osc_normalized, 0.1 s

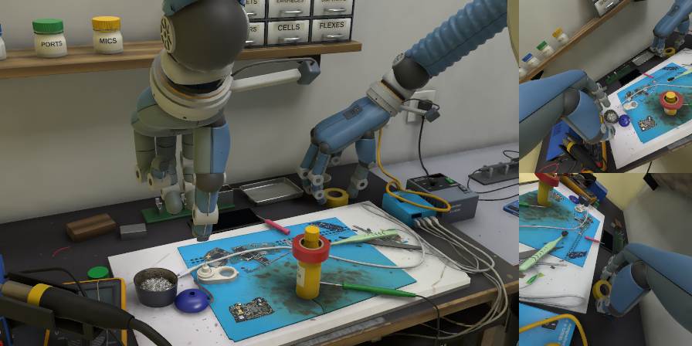R 802 -49 28, 9 0 -100, 21 98 2, 53, tips 26 34 198, 42 113 200, 11 113 199, -18 65 102. L 516 387 212, 0 0 -100, -100 0 0, 56, tips 26 -34 198, 42 -116 200, 11 -116 200, -19 -65 106. Camera -136 594 584, 82 -39 -42, -42 -91 3

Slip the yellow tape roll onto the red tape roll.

[-0.011, -0.004, 0.063, 0.000, 0.000, 0.000, 0.51, 0.000, 0.000, 0.000, 0.000, 0.000, 0.000, 0.000, 0.000, 0.000, 0.000, 0.000, -0.012, 0.000, 0.000, 0.000, 0.000, 0.000, 0.000, 0.27, 0.000, 0.000, 0.000, 0.000, 0.000, 0.000, 0.000, 0.000, 0.000, 0.000, 0.000, 0.000]
